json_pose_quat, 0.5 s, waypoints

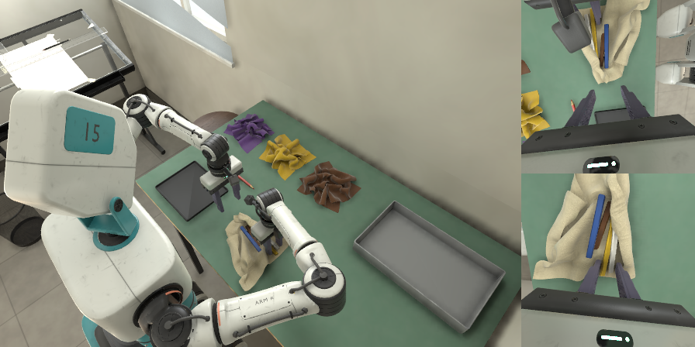R 423 -113 15, 0 0 -100, 100 -2 0, 36. L 397 71 117, 0 0 -100, -100 -1 0, 61. Base. Camera 82 -532 1025, 40 52 -76, 74 -67 -7
{"right": {"position": [0.423, -0.113, 0.015], "rotation": [0.000, -0.716, -0.698, 0.001], "gripper": 0.036}, "left": {"position": [0.397, 0.071, 0.117], "rotation": [0.001, -0.710, 0.704, 0.000], "gripper": 0.061}, "base": [0.000, 0.000, 0.000]}

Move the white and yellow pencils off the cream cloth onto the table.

{"right": {"gripper": 0.031}, "left": {"position": [0.396, 0.071, 0.118]}}
